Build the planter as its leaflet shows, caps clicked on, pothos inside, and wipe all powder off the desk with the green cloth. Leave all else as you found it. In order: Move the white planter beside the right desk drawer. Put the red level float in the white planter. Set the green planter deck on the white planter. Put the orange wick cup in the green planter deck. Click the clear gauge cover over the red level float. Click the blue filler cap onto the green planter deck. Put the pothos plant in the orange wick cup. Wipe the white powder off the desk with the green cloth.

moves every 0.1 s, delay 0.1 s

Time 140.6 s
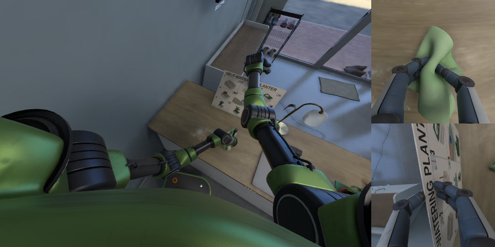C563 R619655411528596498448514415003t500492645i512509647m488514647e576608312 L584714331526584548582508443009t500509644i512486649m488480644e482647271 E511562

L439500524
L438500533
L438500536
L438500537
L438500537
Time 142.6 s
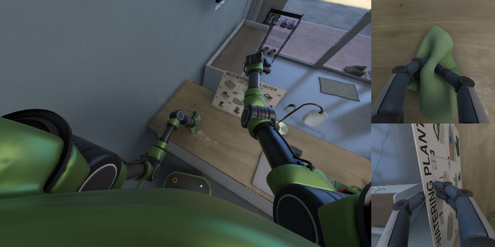C563 R619655411529596498448514415003t500492645i512509647m488514647e576608312 L519714365526584548581507442008t500509644i512486649m488480644e458652270 E511562

L444500527
L463500503
L489500477
L519500459
L540500455
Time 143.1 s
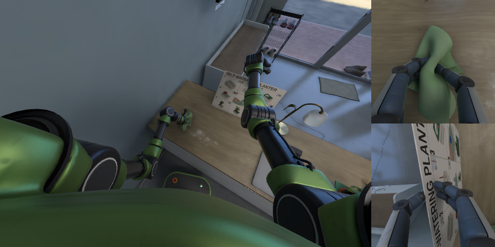C563 R619655411529596498448514415003t500492645i512509647m488514647e577608311 L504714369527584548582507442009t500509644i512486649m488480644e456652271 E511562

L552500458
L558500461
L559500462
L560500462
L560500461
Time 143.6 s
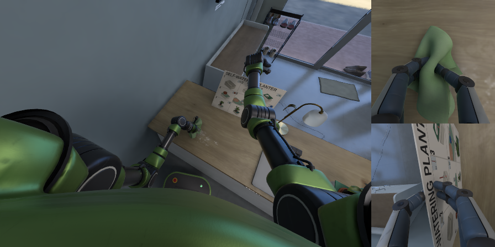C563 R619655411529596498448514415003t500492645i512509647m488514647e576608312 L524714354525584548582508443009t500509644i512486649m488480644e456653261 E511562

L560500461
L560500462
L560499462
L560499462
L560500462
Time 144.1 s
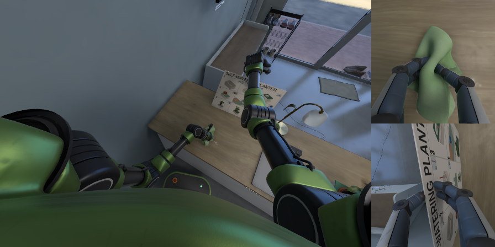C563 R619655411529596498448514415003t500492645i512509647m488514647e576608312 L545714341525584548582508443009t500509644i512486649m488480644e459653261 E511562

L560500462
L555500462
L534499460
L507500463
L478500482
